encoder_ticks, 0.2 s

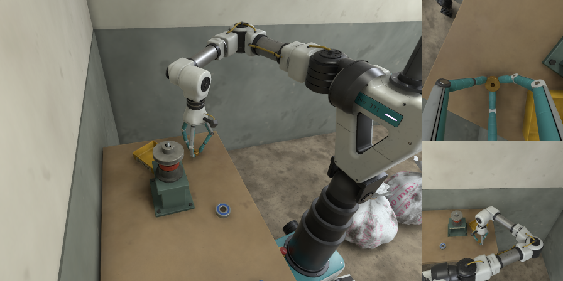R joints 87 84 -89 116 -94 84 -143, 398 -367 15, 0 0 -100, 100 -7 0, 25, tips 0 -19 198, 17 10 198, -16 9 199. Torso joints 292. Camera 665 283 648, -35 -69 -63, -91 41 6
3032,3001,1034,3370,975,3003,419,25,0,-19,198,17,10,198,-16,9,199,292

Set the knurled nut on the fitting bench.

3031,3001,1033,3370,974,3001,419,10,0,-7,194,-3,-1,191,4,-2,191,292
